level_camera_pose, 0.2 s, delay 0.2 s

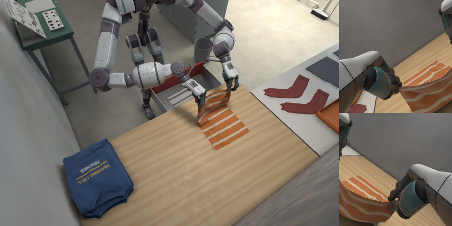R 184 994 732, 26 91 -32, 57 -41 -71, 0, tips 21 43 151, 35 55 152, 6 56 152. L 375 993 851, 17 91 -38, -38 41 83, 0, tips 19 -52 152, 33 -60 154, 5 -60 153. Base. Camera 1971, 0 83 56, 100 0 0
R546748433526591468557459429000t500500500i500500500m500500500 L594748463517591462462541583000t500500500i500500500m500500500 B500500500

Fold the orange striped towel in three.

R543755438524592470558462428000t503520493i494489495m501495498 L591755468516592465462538584000t506474489i496519491m501506497
